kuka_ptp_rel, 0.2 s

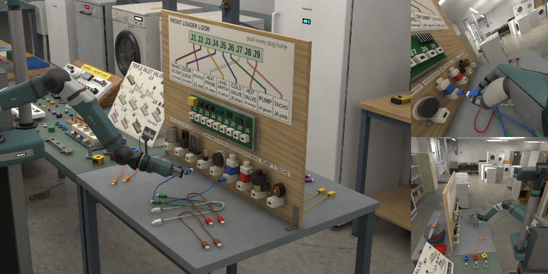R joints -52 58 87 -38 78, 503 628 117, -2 93 -36, 100 1 -1, 4, tips 15 33 124, 15 60 125, 7 44 64. Torso joints 668. Base. Camera 2443 -247 995, -85 42 -33, 44 90 -1

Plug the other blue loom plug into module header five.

PTP_REL {A1 -0.17, A2 -7.05, A3 4.26, A4 2.18, A5 1.34}
GRIP(0.0)
